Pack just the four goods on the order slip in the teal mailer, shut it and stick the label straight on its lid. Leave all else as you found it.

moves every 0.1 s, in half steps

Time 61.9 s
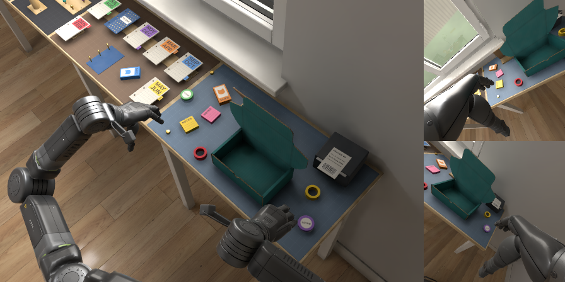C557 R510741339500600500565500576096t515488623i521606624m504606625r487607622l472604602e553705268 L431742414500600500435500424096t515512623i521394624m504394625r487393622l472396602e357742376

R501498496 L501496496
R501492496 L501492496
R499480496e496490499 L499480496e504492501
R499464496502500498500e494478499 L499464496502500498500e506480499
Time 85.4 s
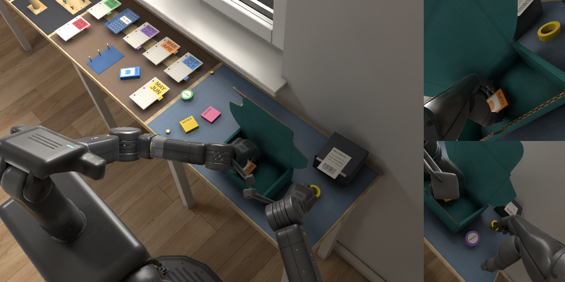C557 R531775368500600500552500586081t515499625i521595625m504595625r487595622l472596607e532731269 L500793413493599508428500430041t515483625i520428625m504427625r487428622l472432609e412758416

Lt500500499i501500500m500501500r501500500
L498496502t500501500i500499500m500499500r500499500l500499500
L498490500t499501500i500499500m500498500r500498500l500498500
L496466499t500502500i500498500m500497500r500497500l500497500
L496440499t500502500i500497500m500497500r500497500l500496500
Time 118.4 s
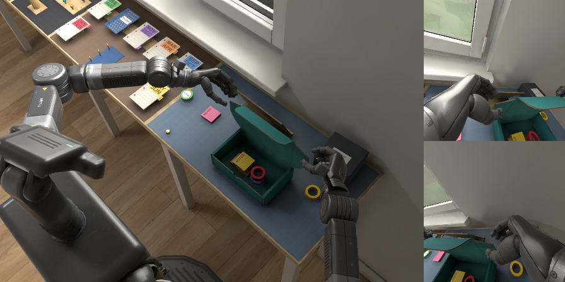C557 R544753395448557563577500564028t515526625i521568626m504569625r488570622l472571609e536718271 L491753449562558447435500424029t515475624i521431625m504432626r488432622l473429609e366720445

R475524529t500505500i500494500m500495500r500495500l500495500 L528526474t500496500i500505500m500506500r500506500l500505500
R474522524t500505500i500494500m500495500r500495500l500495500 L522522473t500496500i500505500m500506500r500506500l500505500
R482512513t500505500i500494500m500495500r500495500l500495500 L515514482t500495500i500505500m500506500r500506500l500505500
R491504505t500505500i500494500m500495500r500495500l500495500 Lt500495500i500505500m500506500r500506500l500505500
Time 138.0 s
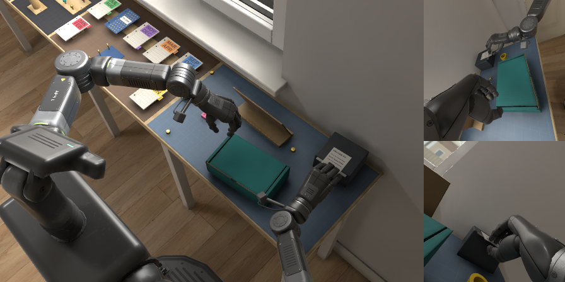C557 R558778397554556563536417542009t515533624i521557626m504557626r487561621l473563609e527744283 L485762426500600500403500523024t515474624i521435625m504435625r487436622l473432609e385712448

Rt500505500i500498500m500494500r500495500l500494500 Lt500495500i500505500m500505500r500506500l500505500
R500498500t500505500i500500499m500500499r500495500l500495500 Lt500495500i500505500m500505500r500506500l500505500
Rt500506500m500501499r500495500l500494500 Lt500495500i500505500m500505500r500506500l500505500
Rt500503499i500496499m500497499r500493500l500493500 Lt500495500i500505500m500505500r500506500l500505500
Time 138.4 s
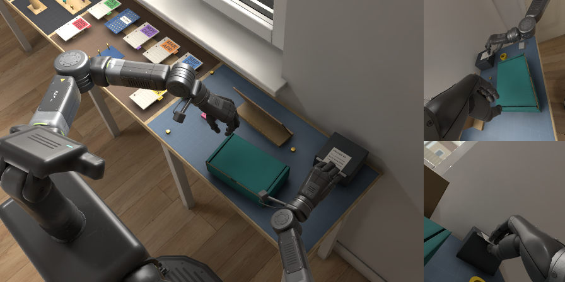C557 R559778398554556563536417542005t515536625i521556626m504556626r487555622l472556609e527744283 L485762426500600500403500523012t516468625i521441626m504441625r487443622l473439609e385712448

Rt500506498i500492499m500494499r500492500l500493500 Lt499495500i500506500m500506500r500506499l500505500
Rt501509496i499490497m500493498r501495499 Lt499495500i500506500m500506500l500505500
Rt501512496r501497499 Lt500495500i500506500m500505500r500502500l500505500
R502496500r501497499 Lt500495500
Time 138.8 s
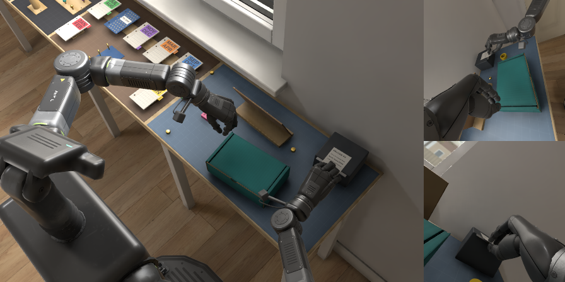C557 R559777398555555563536417542000t515538624i521552626m504553626r487550622l472549609e527744283 L485762426500600500403500523000t515462625i521448626m504448626r487449621l473445609e385712448

R504486503 Lt500496500
R509466509t501509497r501497499e511480506 Lt500494498i500504498m500502499
R514446516r501497498e515472508 Lt501493497
R512428514502502498500e518470505 Lt501496499i500503499
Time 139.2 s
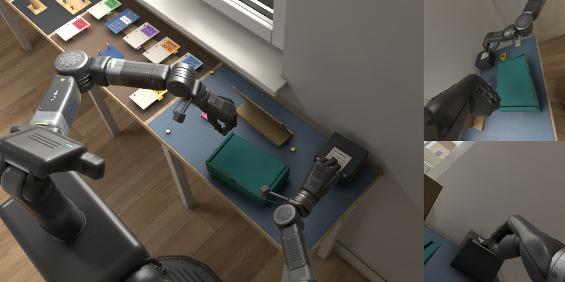C557 R560771400554556563536417542000t515540623i520551625m504551625r488548621l472549609e529741284 L485762426500600500403500523000t515459624i521449625m504450625r487449622l473447609e385712448

R501424506505500497500 Lt501496499
R467440501507500495500r499501501 L498498498
R429464501509498495500t501505499i500496499r499502501
R399492501507498495500i500495499 Lt501497499
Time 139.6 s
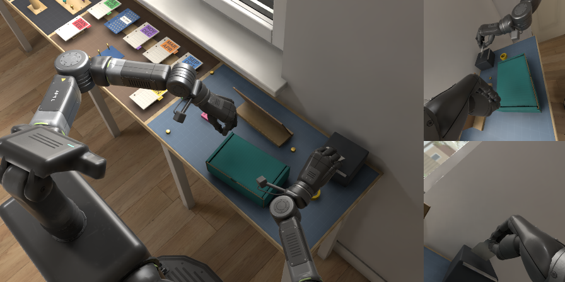C557 R555760401556552565534414539000t515540623i521551625m504551625r488548621l472549609e531739284 L485762426500600500403500523000t515459624i522449626m504450625r487449622l473447609e385712448

R391500502507498495500t501504499i500495499m500499500r500499500
R391504502507498495500t501505498i500495498r500499500
R393504502507498495500e476534525
R393506502505498495500e475536529 Lt501496499
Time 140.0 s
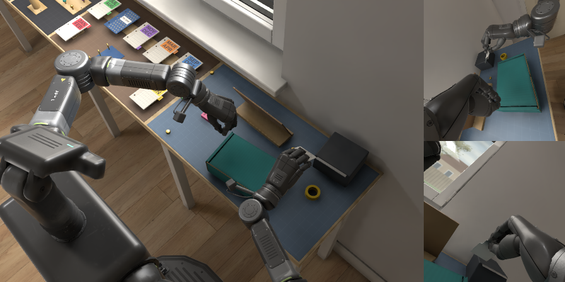C557 R534761402557547568531412535000t515539624i521550625m504552625r487548621l472549609e526746287 L485762426500600500403500523000t515459624i522449626m504450625r487449622l473447609e385712448

R391506502505498495500e471538532
R389506501507498495500e465544533
R391502502507498495500
R391506502507498495500
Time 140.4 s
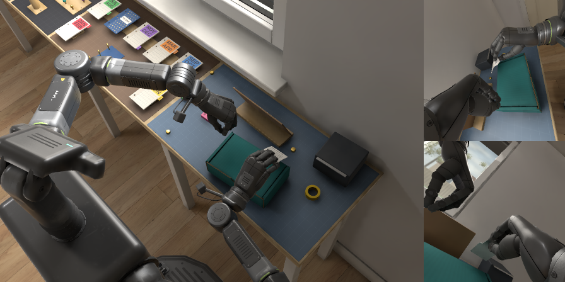C557 R513762403557542570527409532000t515540624i521551625m504551625r487548621l472549609e520754294 L485762426500600500403500523000t515459624i522449626m504450625r487449622l473447609e385712448

R394506502505498495500
R423504501505498497500
R462500498
hold
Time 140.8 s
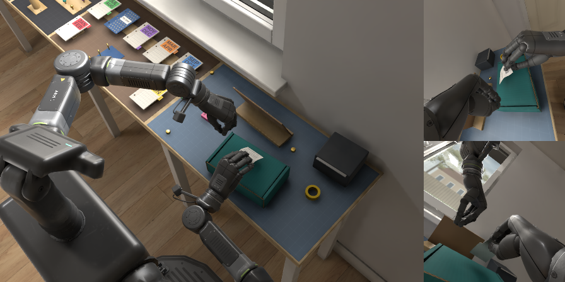C557 R497763404558539572525408530000t515540624i521551625m504551625r487548621l472549609e512761299 L485762426500600500403500523000t515459624i522449626m504450625r487449622l473447609e386712448

hold
R502498498
hold
hold
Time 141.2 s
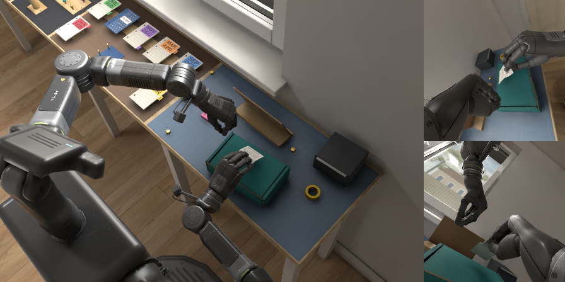C557 R497763404557539572525408530000t515540624i521551625m504551625r487548621l472549609e512761299 L485762426500600500403500523000t515459624i522449626m504450625r487449622l473447609e386712448

hold
hold
R501498496
L501496496
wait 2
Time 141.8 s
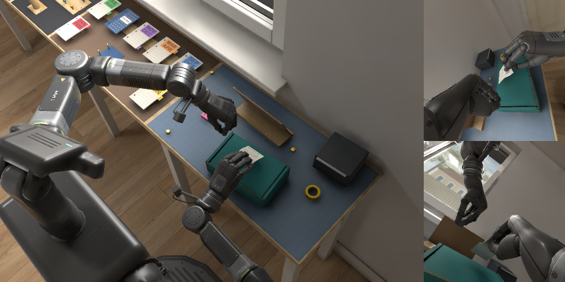C557 R498763403557539572525408530000t515540624i521551625m504551625r487548621l472549609e513761298 L485762426500600500403500523000t515459624i522449626m504450625r487449622l473447609e386712448

hold
R500498498
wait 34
Rt501504499i499495498m501498499
hold
hold
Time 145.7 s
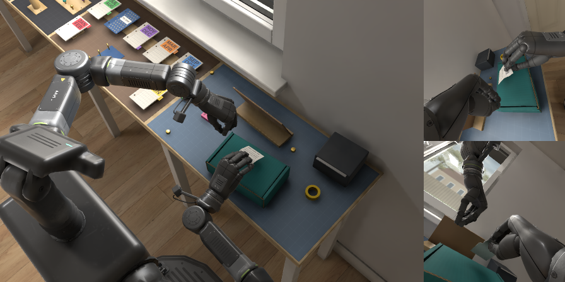C557 R498763403557539572525408530000t515539624i521550625m504551625r487548621l472549609e513761298 L485762426500600500403500523000t515459624i522449626m504450625r487449622l473447609e386712448

hold
hold
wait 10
R502510500498500498500 L509504497499506504500
R503522505498498498500 L519508497499512506500
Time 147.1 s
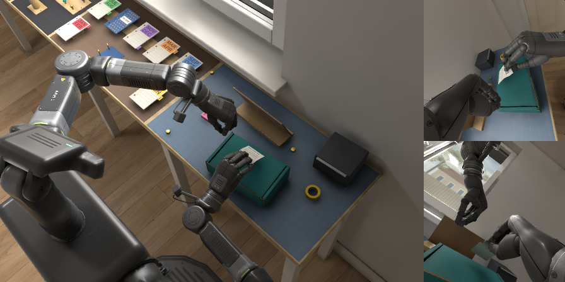C557 R498763403558539572524408530000t515539624i521550625m504551625r487548621l472549609e513761298 L485762426499600500403499524000t515459624i522449626m504450625r487449622l473447609e386712448

R503530507498498498500e501500504 L525510496497516508500
R503530505498498500500 L525510496497516508500
R500524498494500501500 L525510498497516510500
R495522493491500507500 L525510496497516508500
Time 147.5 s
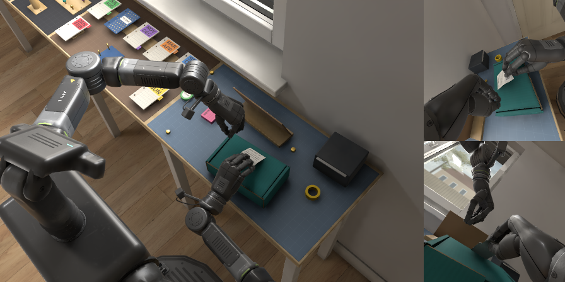C557 R498769405557540572523408533000t515539624i521550625m504551625r487548621l472549609e512761299 L490764426493600498406495535000t515459624i522449626m504450625r487449622l473447609e395713447

R492518489488500510500 L525508496497516508500t500497499i499502499
R494518489484500512500 L523510495497516508500e542498490
R495518491480500515500 L525510498497516508500
R497516493479500517500 L523510497497516508500t501496499i500503499
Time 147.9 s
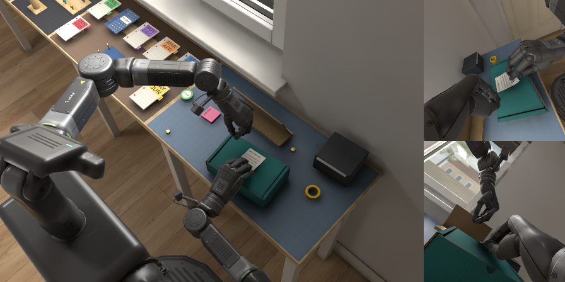C557 R497774403553552567531414542000t515539624i521550625m504551625r487548621l472549609e512762297 L495767425488599497411491545000t514459624i521448626m504450625r487449622l473447609e403714445

R497510495486500512500 L515504496
R496502497493500505500 L505500497
Rt501505498m500500499
hold
